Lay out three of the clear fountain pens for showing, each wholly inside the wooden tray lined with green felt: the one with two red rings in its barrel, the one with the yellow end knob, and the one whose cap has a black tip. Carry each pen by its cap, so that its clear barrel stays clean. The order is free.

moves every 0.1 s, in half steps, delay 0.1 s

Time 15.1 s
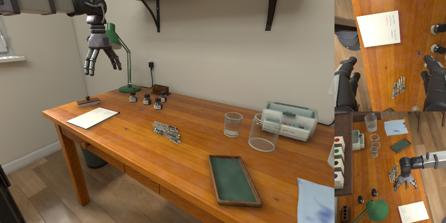C524 R430536448500600500559500580126t518426647i518574647m482574647r482426647e416475427

hold
R508500495t500506500i500494500m500494500r500506500
R521500488t500512500i500489500m500489500r500511500
R538500477t500511500i500489500m500489500r500511500
R556500468t500509499i500489499m500489499r500511499
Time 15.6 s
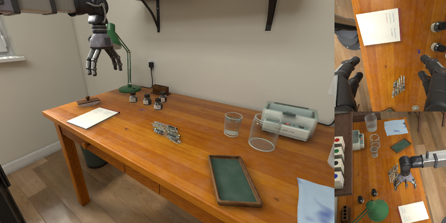C524 R433536447500600500559500580115t518435647i518565647m482565647r482435647e418475427

R575500456t500506500i500489500m500489500r500511500
R592500447500498500500t500505500i500489500m500489500r500511500
R604500440t500506500i500488500m500488500r500512500
R608500438t500507500i500489500m500489500r500511500
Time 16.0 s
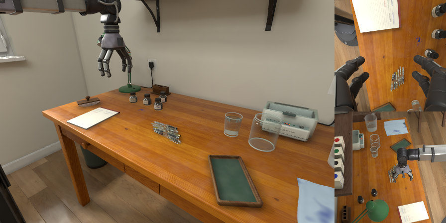C524 R450536437499600500559500581093t518443647i518553647m482553647r482447647e430475420

R606500438t500508500i500489500m500489500r500511500
R604500438t500508500i500488500m500488500r500512500
R604500440498498498500t500508500i500488500m500488500r500512500
R604500440t500509500i500488500m500488500r500512500
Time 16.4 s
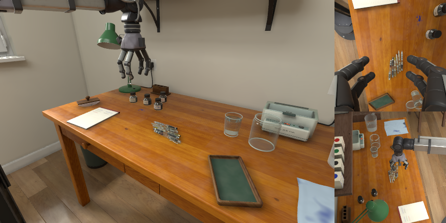C524 R472536424499600500559500581070t518453647i518539647m482539647r482461647e450475409

R606500440t500509500i500488500m500488500r500512500
R604500440t500510500i500488500m500488500r500512500
R596500445500498500500t500512500i500487500m500487500r500513500
R579500452t500512500i500487500m500487500r500513500
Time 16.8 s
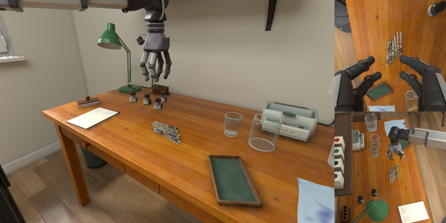C524 R494536412500600500558500582045t518464647i518525647m482525647r482475647e470475400

R562500463t500512500i500492500m500492500r500508500
R542500475t500513500i500494500m500494500r500506500
R525500486500500498500t500513500i500496500m500496500r500504500
R510500493t500504499i500493498m500493498r500507498
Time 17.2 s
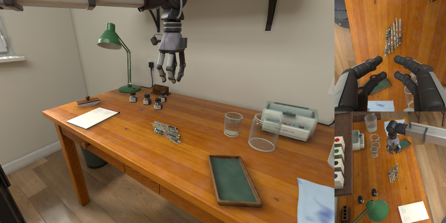C524 R506536405499600500557500582019t518480647i518515647m482515647r482485647e483475393

Rt500512494i500479490m500479490r500521490
Rt500502499i500498499m500498499r500502499
Rt500509497i500491496m500491496r500509496
R500504502t500506499m500492497r500508497
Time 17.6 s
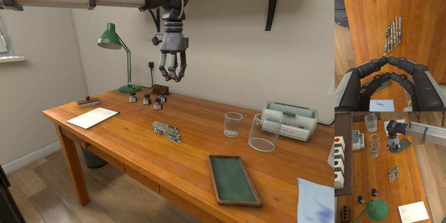C524 R507536404500600500557500582000t518488644i518504643m482507644r482493644e484475393

R500512500t500497502i500508503m500506502r500494502e500512502
R500524500t500497503e500524500
R500536500m500506502r500494502e500536500
R500546500e500542502
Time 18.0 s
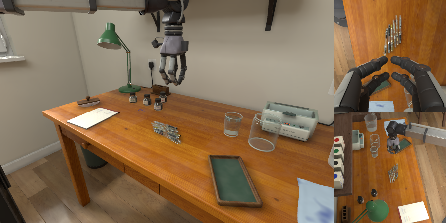C524 R507540404500600500557500582007t518488646i518510646m482511646r482489646e484477393

R500556500e500546502
R500560500e500546500
R500560500e500546502
R500560500e500546502
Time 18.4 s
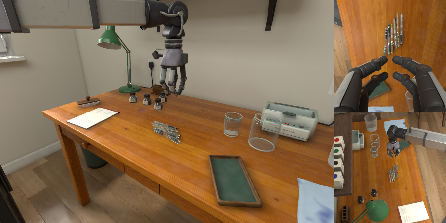C524 R507550404500600500557500582008t518488647i518512646m482512646r482488646e484487393

R500560500e500546502
R500558500e500546500
R500560500e500546500
R500560500e500546500
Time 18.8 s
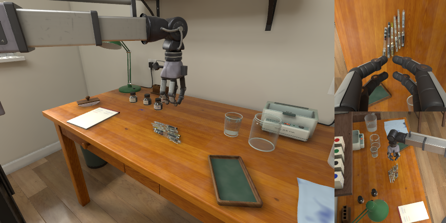C524 R507560404500600500557500582009t518488647i518512646m482512646r482488646e484497393

R500560500e500546502
R500558500e500544502
R500560500e500546502
R500560500e500546500
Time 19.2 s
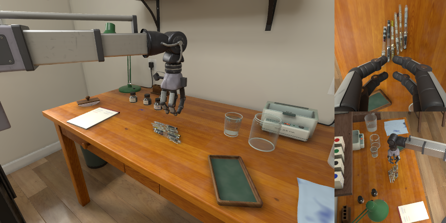C524 R507570404500600500557500582009t518488647i518512646m482512646r482488646e484507393

R500558500e500546500
R500554500e500546500
R500546500e500546500
R500530500e500530502
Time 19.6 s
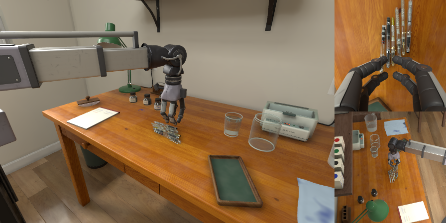C524 R507580404500600500557500582009t518488647i518512646m482512646r482488646e484517393

hold
hold
hold
hold
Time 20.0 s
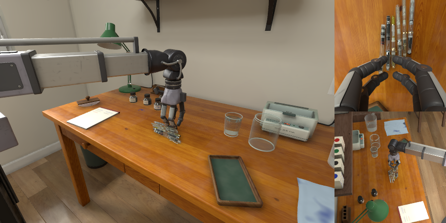C524 R506582404500600500557500582009t518488647i518512646m482512646r482488646e484521393

R505500510500502500500t500503499i500498500m500498500r500502500
R509500517t500506499i500496500m500496500r500504500
R509500513500502500500t500505500
Rt500504500i500496500m500496500r500504500
R500500500t500503500i500496500m500496500r500504500
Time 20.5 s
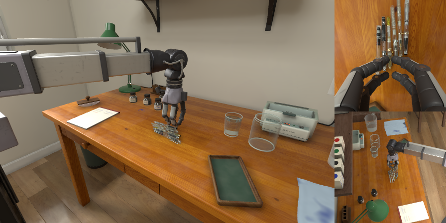C524 R508582407500600500558500581001t518493646i518510646m482509646r482491646e485521395

Rt500503500i500496500m500496500r500504500
R500502500t500505498i500492497m500493497r500507497
R500512500t500516492i500477488m500478488r500522488e500512500
R500526500t500511494i500484492m500485492r500515492e500526500
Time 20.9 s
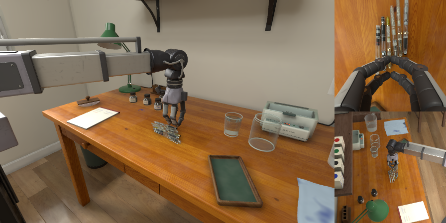C524 R508582407500600500558500581000t518494647i518507647m482507647r482493647e485521395

R500540500t500504499i500495498m500496499r500504499e500538500
R500546500t500502499i500496498m500497499r500503499e500546500
R500538500i500496498e500538500
R500522500i500496498e500522500
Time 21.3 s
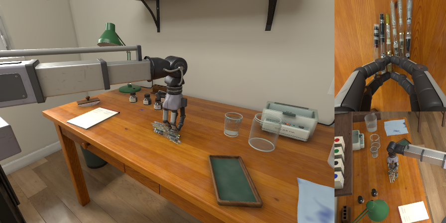C524 R508590407500600500558500581000t518495647i518507647m482506646r482494646e485528395

Rm500496498
Rt500505497i500492496m500493496r500508496
Rm500492496
Rt500505498
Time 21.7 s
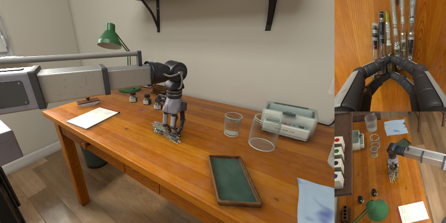C524 R508592406500600500558500581000t518495646i518507646m482506646r482494646e485531395

Ri500492497
Rt500504499i500494498m500494498r500506498
R502500498t500498500i500500499m500501499r500499499
Rt500492500i500506500m500507500r500493500
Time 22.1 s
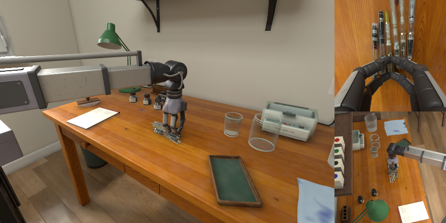C524 R508592407500600500558500581000t518495646i518507646m482506646r482494646e485531395

Rt500491500i500507500m500508500r500492500
Rt500492501m500507501r500493501
Rt500493501i500505501
Rt500494502i500505501r500497501
